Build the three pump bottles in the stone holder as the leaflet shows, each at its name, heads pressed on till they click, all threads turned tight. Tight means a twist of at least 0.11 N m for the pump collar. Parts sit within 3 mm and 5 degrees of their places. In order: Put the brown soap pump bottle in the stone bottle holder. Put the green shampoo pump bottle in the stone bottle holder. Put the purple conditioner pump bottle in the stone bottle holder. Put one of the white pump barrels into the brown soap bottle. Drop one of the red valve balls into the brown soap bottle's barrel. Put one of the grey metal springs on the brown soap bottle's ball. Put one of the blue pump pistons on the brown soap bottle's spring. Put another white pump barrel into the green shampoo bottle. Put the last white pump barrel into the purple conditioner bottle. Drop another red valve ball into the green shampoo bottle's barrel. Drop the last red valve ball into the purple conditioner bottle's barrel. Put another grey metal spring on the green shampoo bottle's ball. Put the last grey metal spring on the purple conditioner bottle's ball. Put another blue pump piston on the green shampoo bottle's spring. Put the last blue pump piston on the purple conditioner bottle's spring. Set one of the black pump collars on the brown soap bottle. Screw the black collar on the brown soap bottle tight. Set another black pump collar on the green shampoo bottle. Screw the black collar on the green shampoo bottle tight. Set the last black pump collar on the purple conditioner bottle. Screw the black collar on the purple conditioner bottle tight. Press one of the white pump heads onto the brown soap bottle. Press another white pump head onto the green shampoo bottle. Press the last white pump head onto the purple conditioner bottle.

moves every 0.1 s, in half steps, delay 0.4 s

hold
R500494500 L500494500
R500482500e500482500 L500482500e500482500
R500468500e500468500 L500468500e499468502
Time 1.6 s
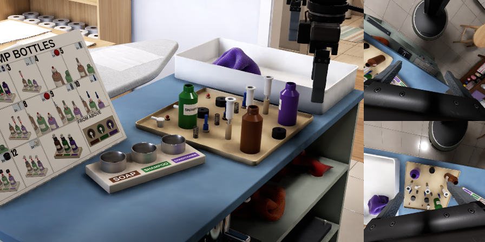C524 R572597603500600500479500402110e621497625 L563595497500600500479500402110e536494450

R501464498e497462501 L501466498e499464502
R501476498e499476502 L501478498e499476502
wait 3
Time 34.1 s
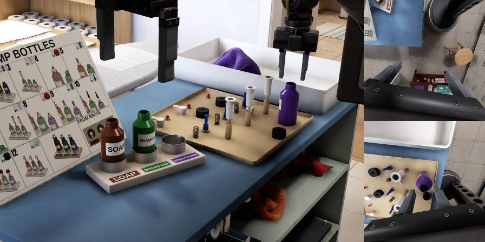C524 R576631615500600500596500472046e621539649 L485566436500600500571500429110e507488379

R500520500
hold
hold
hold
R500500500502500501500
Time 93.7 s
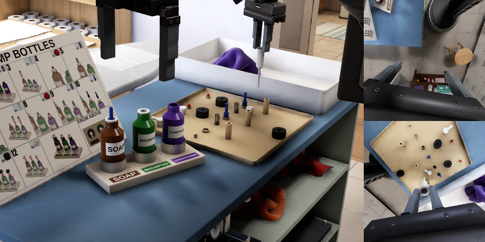C524 R553612619500600500443500582025e602525648 L485566437500600500571500429110e507488379

R411472402
R408474399e392470417
R407478400
R409482401
R417488408
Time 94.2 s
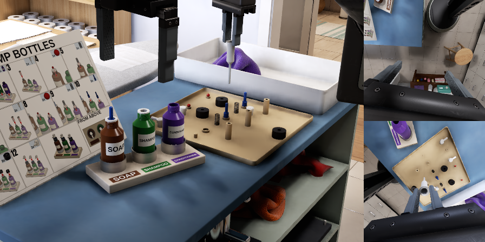C524 R530602595500600500443500582025e571512635 L485566436500600500571500429110e507488379

R425496419
R444506439
R462518460
R480522478
R492518494
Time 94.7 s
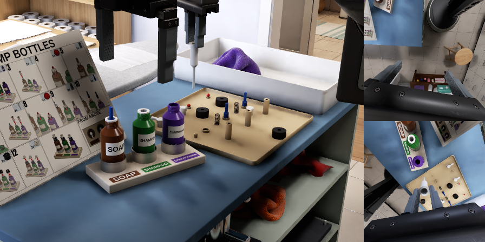C524 R507597570501600500443500582025e545507613 L485566436500600500571500429110e507488379

R500510500
hold
R502500501
hold
hold
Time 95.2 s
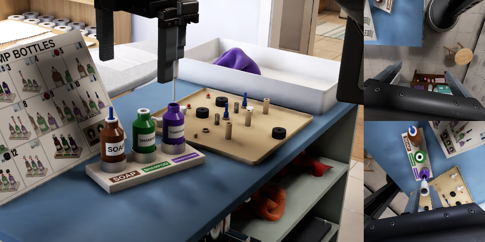C524 R498600560500600500443500582025e536510603 L485566436500600500571500429110e507488379

R500524500
R500550500
R500570500e486538497
R498572499e485542494
R500562500
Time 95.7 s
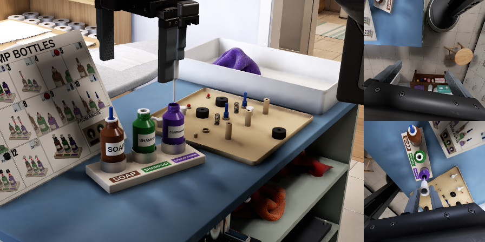C524 R498601560500600500443500582025e536511603 L485566436500600500571500429110e507488379

R502548501
R502546501
R502554501
R502552501
R500540500
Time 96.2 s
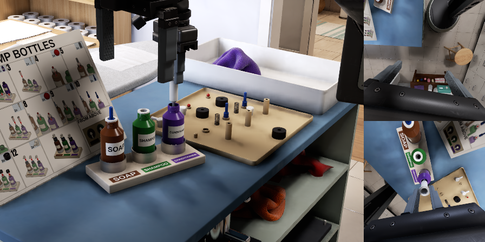C524 R498616560501600500443500582025e533520602 L485566436500600500571500429110e507488379

R500522500
R500508500
hold
hold
hold
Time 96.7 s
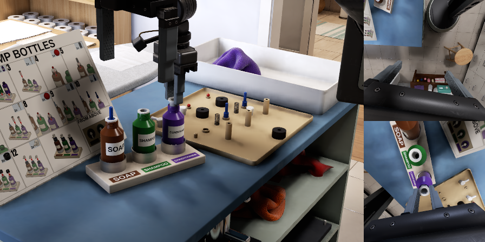C524 R498629560500600500443500582025e531530602 L485566436500600500571500429110e507488379

R500500500500500500511
hold
hold
hold
R501490503
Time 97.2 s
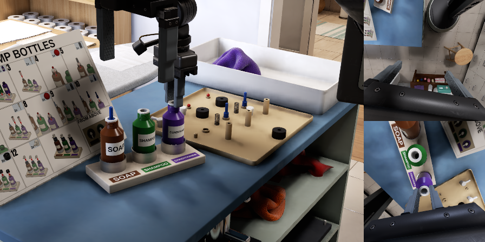C524 R498629560500600500443500582025e531530602 L485566436500600500571500429110e507488379

R501472507
R503462529500502500500
R507468560500504500500
R513484592500508500500
R515502618500510500500
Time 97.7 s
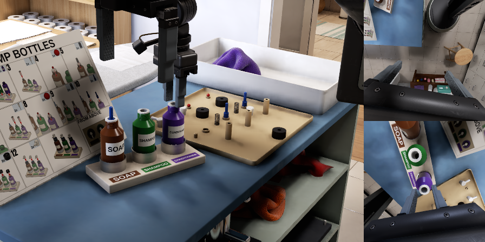C524 R498628561500600500443500582036e531529602 L485566436500600500571500429110e507488379

R518518626500512500500e556504570
R517530628500514500500
R517536624500514500500
R517542619500512500500
R515544618502512501500
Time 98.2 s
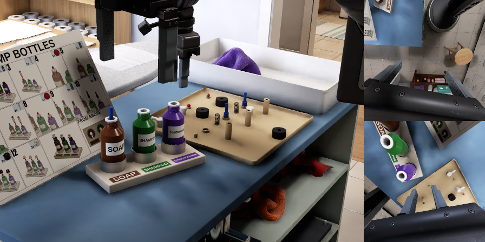C524 R501623581500600500448500585036e540525614 L485566436500600500571500429110e507488379

R516550616502514501500
R516556614500514500500
R514562608500512500500
R510562593502510501500e516552513
R511562575502508501500
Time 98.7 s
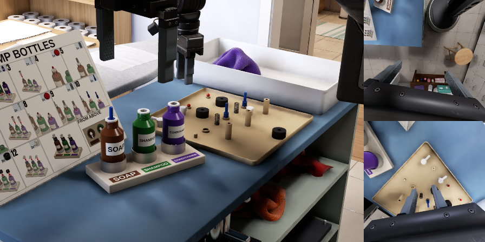C524 R505633611500600500458500591036e553531628 L485566436500600500571500429110e507488379

R508556549
R502546526
R500532509
R501520503
R500508500
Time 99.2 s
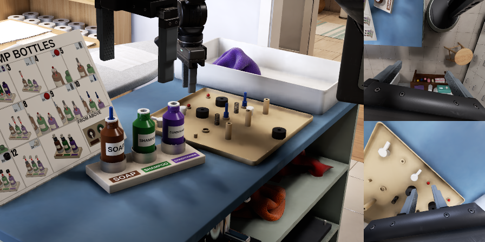C524 R509649636500600500467500594036e559543632 L485566436500600500571500429110e507488379

hold
hold
R501518498500502500489
R499534497
R499534497
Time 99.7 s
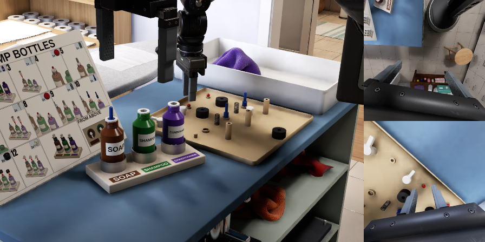C524 R509655638500600500467500594036e558548631 L485566436500600500571500429110e507488379

R498522499
hold
hold
hold
hold
hold
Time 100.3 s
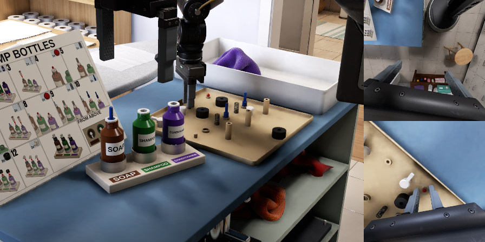C524 R508661637500600500467500595025e557553630 L485566436500600500571500429110e507488379

R500500500500500500497
hold
hold
hold
R500500500500500500497
hold
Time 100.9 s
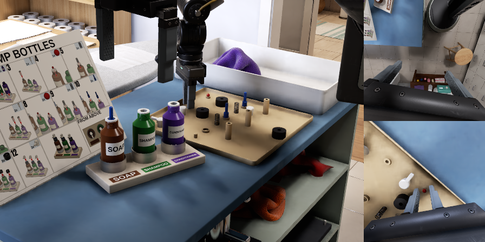C524 R509662637500600500467500595025e557553630 L485566436500600500571500429110e507488379

R500500500500500500497
hold
R500500500500500500497
hold
R501500498500500500497
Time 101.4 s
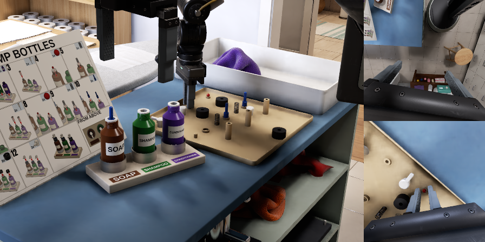C524 R509662637500600500467500595016e557553630 L485566436500600500571500429110e507488379

hold
R500500500500500500497
hold
hold
hold
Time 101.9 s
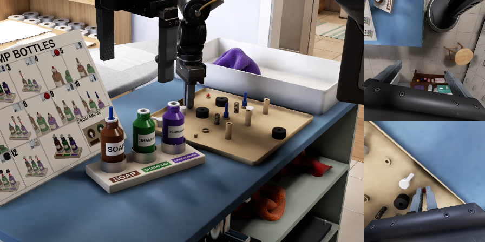C524 R509662637500600500467500595011e557553630 L485566436500600500571500429110e507488379

R501488498
R501468498
R495440484
R488416462
R480408434
R473412412
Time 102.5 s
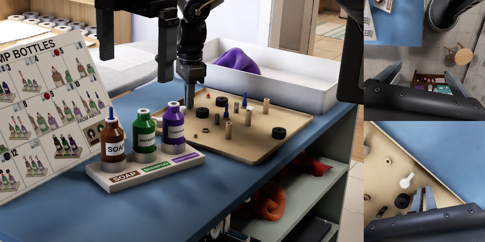C524 R509660637500600500467500595009e557553630 L485566436500600500571500429110e507488379

R466424395
R466436388
R464446382
R464454382e445470449
R463458380
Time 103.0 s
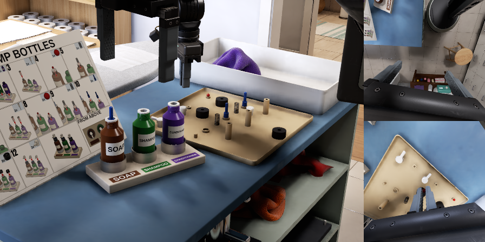C524 R504640623499600500467499595009e557540631 L485566436500600500571500429110e507488379

R464464378
R463470375
R462474373
R461480374
R462486377
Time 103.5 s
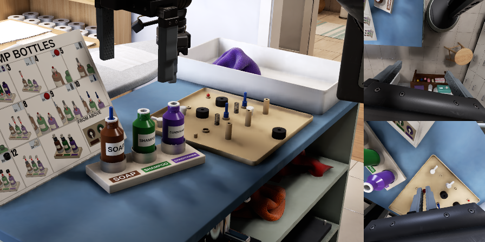C524 R494626590500600500468500595009e542531617 L485566436500600500571500429110e507488379

R465494385
R469504399
R479516428
R489528461
R497530485
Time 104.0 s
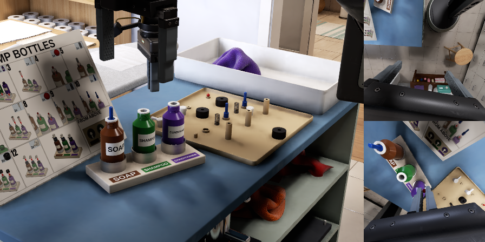C524 R485622562500600500467500595009e530530600 L485566436500600500571500429110e507488379

R498520499
R499510502
R500504500
hold
hold
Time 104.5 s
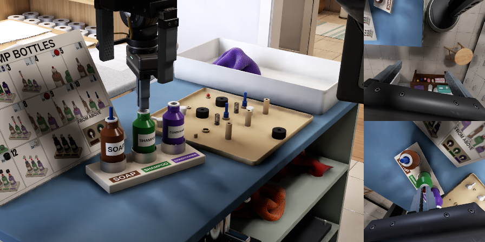C524 R481627548500600500467500595009e523534586 L485566436500600500571500429110e507488379

hold
R502500501500500500516
hold
hold
hold
hold
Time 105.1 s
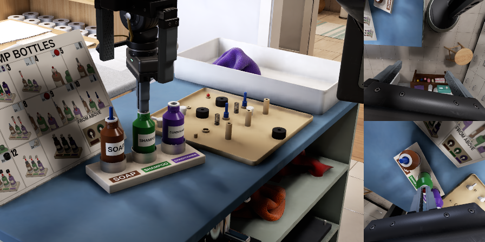C524 R481628548500600500467500595009e523535585 L485566436500600500571500429110e507488379

hold
hold
hold
R501496503
R503482511
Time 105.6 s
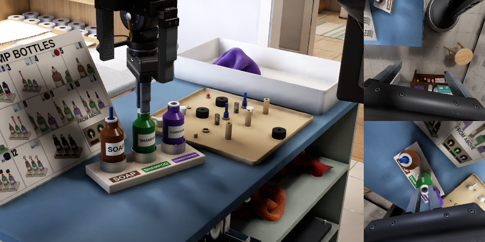C524 R481628548500600500467500595025e523535586 L485566436500600500571500429110e507488379

R510468525500502500500e511470526
R523468559500508500500e526464558
R536478595500516500500e539464581
R546492620500524500500e552474599
R548506629498530499500e561490604
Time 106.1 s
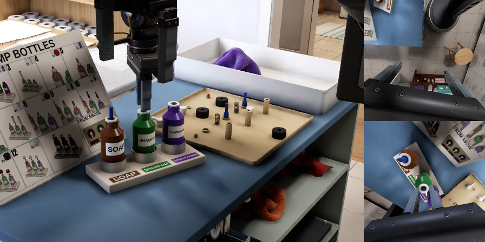C524 R481626550500600500467500595025e523535586 L485566436500600500571500429110e507488379

R548514629498532499500e566502599
R548518629500534500500
R548522626500534500500
R549526624500534500500
R548528626500534500500
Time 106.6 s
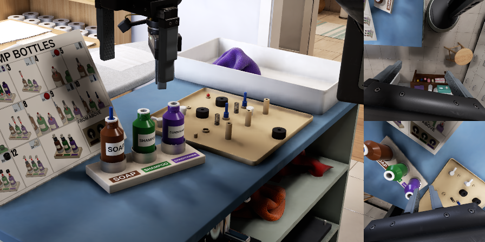C524 R491623575500600500485500599025e534528606 L485566437500600500571500429110e507488379

R549532627501534498500
R549536624501532498500
R547536623502532501500
R545538622502534501500
R548544621500534500500
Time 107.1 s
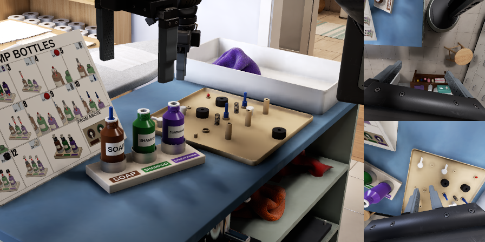C524 R505630610500600499518501598025e556533630 L485566436500600500571500429110e507488379

R545548618500532500500
R544552615502530501500
R535554597502522501500
R529554580502516501500
R517548549
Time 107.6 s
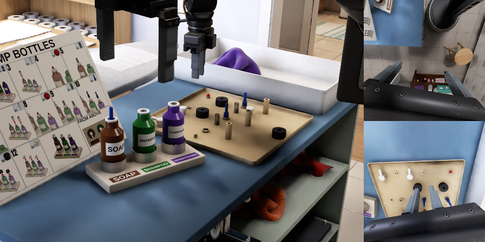C524 R516639638500600499543500590025e568539638 L485566436500600500571500429110e507488379

R509540527
R502528510
R501516503
R500506500500500500500
hold
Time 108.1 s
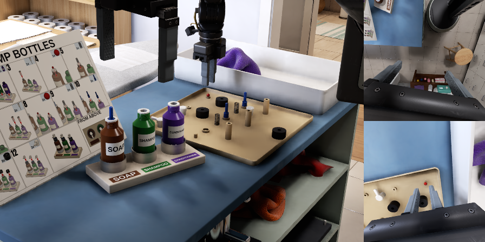C524 R523652659500600500556500583025e572548640 L485566437500600500571500429110e507488379

hold
hold
R502516496
R502532496
R504534497
R500522500
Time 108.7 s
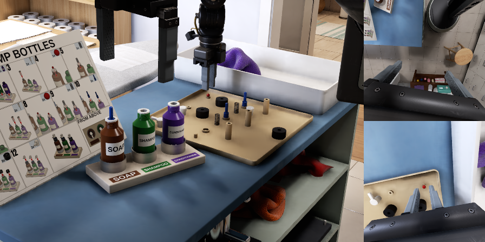C524 R524655659500600500556500583025e571551639 L485566436500600500571500429110e507488379

R500510500
hold
hold
hold
hold
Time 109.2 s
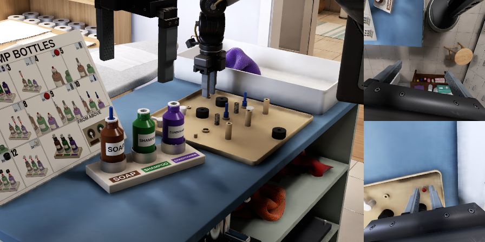C524 R524661659500600500556500583025e570555637 L485566436500600500571500429110e507488379

R500500500500500500497
hold
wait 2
R500500500500500500497
hold
R500500500500500500497
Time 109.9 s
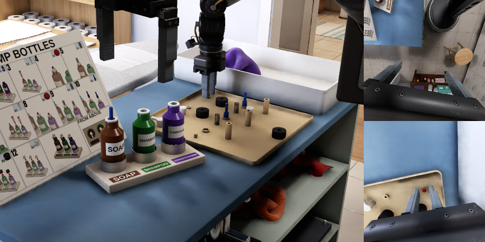C524 R524661659500600500556500583022e570555637 L485566436500600500571500429110e507488379

hold
R500500500500500500497
hold
R501500498500500500497
hold
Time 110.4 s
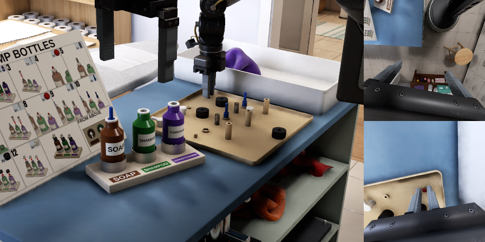C524 R524662659500600500556500583016e570555637 L485566436500600500571500429110e507488379

R500500500500500500497
hold
R500488496
R500468491
R492446471
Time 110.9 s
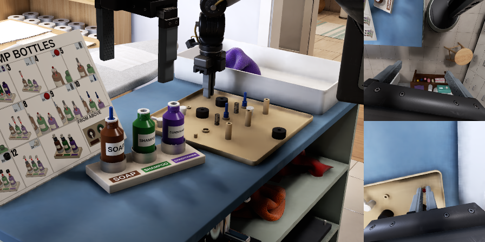C524 R524661659500600500556500583009e570555637 L485566436500600500571500429110e507488379

R483432437
R474426406e501446507
R472432389
R469440381
R468446375
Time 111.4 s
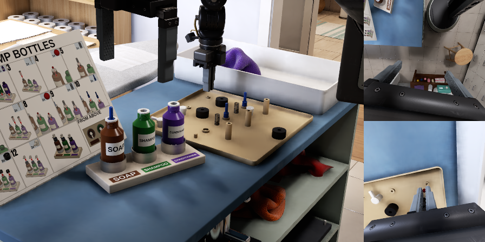C524 R523654655500600500556500583009e572551639 L485566437500600500571500429110e507488379

R467450377
R469454373
R469458373e439476462 Le500502500
R468460371
R466462370e423464440
